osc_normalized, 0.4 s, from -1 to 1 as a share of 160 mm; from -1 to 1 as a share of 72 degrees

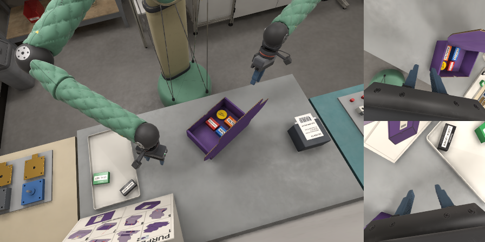R 752 -558 959, 11 -13 -98, -75 -66 0, 54. L 703 10 1010, 20 -34 -92, 15 -92 37, 30. Base. Camera 1020 -512 1802, -38 16 -91, 53 84 -8

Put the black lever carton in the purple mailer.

[0.053, -0.640, -0.091, 0.001, 0.001, -0.257, 0.03, 0.000, 0.000, 0.000, 0.000, 0.000, 0.000, 0.45, 0.000, 0.000, 0.000]
